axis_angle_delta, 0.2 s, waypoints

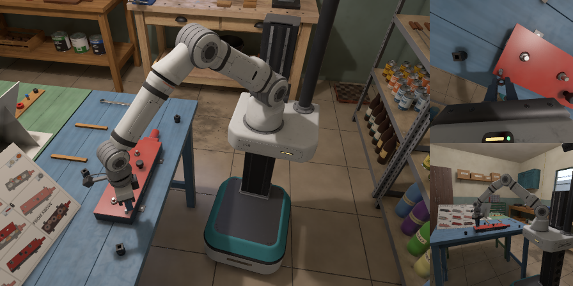R 556 -349 82, -1 0 -100, -79 -62 0, 16. Base. Camera 1042 67 898, -70 -19 -68, -27 96 1

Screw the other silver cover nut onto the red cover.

position: 0.3 -0.4 -0.2; gripper: 0.7
base: 0.0 0.0 0.0
